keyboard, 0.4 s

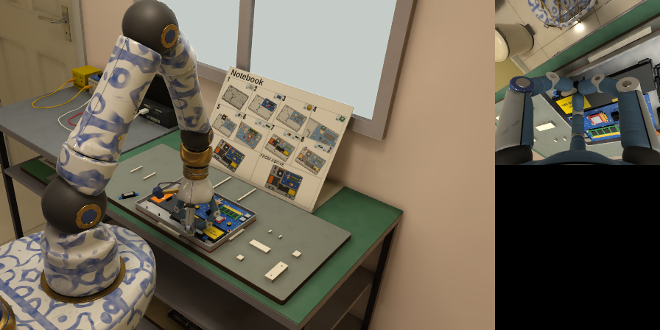R -82 772 993, 0 99 -13, 14 13 98, 12, tips 0 -15 133, 8 5 131, -14 9 133. Base. Camera 812, 3 50 86, 100 -7 0

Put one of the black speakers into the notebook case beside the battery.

> a2 f4 s1 l1 x12
